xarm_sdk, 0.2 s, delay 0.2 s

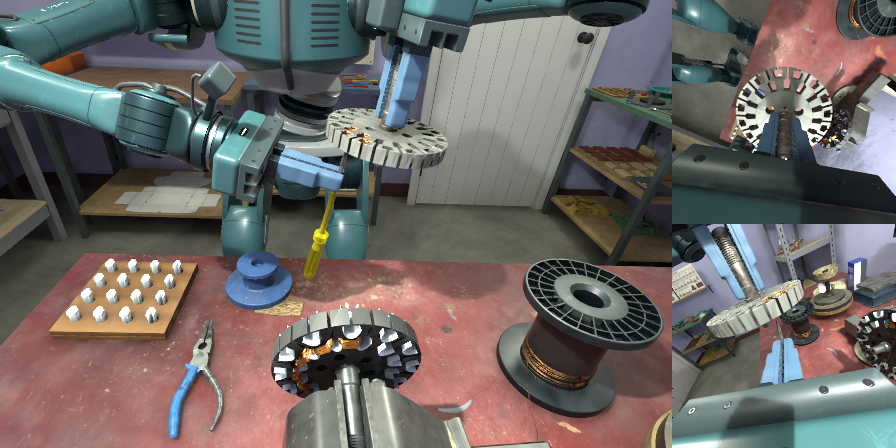R 447 82 245, 8 97 -24, 98 -12 -15, 3. L 434 144 320, -1 -14 -99, 95 31 -5, 17. Base. Camera 844 77 432, -85 3 -53, 0 100 4
right.set_servo_cartesian([447.3, 82.1, 245.0, -148.2, -73.9, 52.4])
right.set_gripper_position(25)
left.set_servo_cartesian([434.3, 143.9, 320.1, -176.9, 7.3, 108.5])
left.set_gripper_position(131)
base.move(0.0, 0.0, 0.0)

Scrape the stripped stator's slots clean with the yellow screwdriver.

right.set_servo_cartesian([447.1, 84.7, 256.7, -148.3, -73.9, 52.4])
right.set_gripper_position(3)
left.set_servo_cartesian([433.4, 143.9, 324.9, -176.9, 7.4, 108.3])
left.set_gripper_position(0)
base.move(-0.1, 0.2, 0.0)
